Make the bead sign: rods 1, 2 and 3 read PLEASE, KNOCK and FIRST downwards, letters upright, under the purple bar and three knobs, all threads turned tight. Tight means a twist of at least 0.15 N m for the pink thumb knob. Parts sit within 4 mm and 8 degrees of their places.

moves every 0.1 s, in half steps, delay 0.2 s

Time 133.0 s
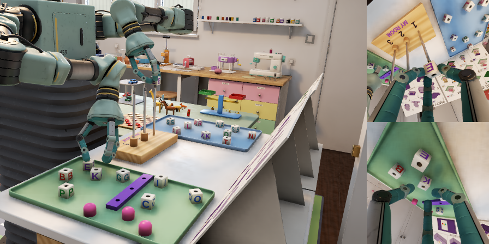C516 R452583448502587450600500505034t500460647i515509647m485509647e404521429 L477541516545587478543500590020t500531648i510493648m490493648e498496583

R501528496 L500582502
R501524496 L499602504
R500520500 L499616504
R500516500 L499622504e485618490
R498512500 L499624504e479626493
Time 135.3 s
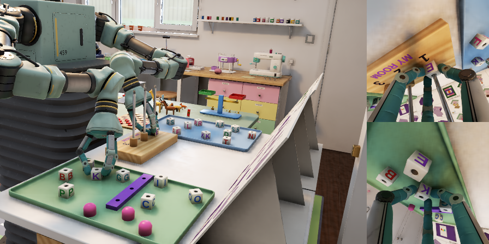C516 R452591445504586450600500508026t500466647i512507647m488507647e401528429 L477585516546586479542499591020t500531648i510493648m490494648e492540586

Rt500505500i498498500m502498500
Rt500505500
Rt500507499i498497500m502497500
Rt500509498i498496500
Rt500509497i498495499m503496499
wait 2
Lt500505500i503499500m497499500
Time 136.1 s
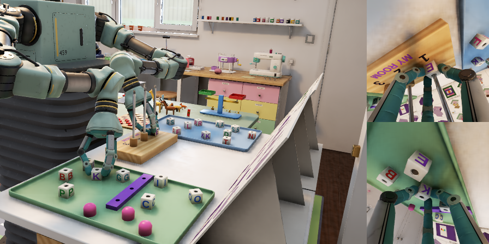C516 R452591445504586450600500508022t500469648i511507649m489507648e401528429 L477585516546586479542499591020t500531648i510493648m490494648e492540586

Lt500504499
hold
Lt500504499i503498500m497498500
Lt500507500
Li501499500m499499500
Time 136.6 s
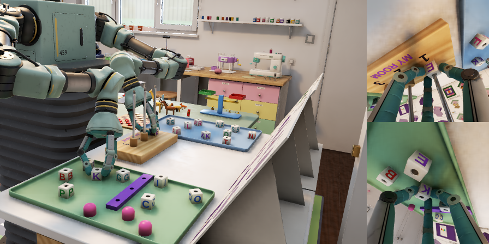C516 R452591445504586450600500508021t500469648i511507648m490507648e401528429 L477585516546586479542499591026t500535647i512492648m488493648e492540586

Lt500503500m499500499
Lt500499500i501500499
Lt500499500
Lt500499500
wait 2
R499486504 L498500500
R501466506 L494498499
